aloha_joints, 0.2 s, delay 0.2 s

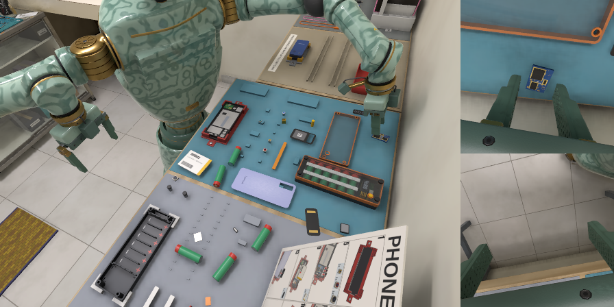R joints 102 90 -66 138 153 -130 67, 342 -359 100, 0 1 -100, -50 87 1, 110. L joints 118 32 -113 58 120 -86 73, 716 320 44, 25 12 -96, -38 92 1, 38. Torso joints 197. Base. Camera 941 -293 610, -56 31 -77, 57 81 -9
[2.057, 0.554, -1.964, 1.015, 2.091, -1.495, 1.276, 0.35, 1.781, 1.569, -1.155, 2.403, 2.675, -2.274, 1.171, 1.00, 0.197, 0.000, 0.000, 0.000]

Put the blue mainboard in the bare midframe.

[2.031, 0.556, -1.954, 1.002, 2.074, -1.473, 1.234, 0.35, 1.781, 1.569, -1.155, 2.403, 2.675, -2.274, 1.172, 1.00, 0.197, 0.000, 0.000, 0.000]
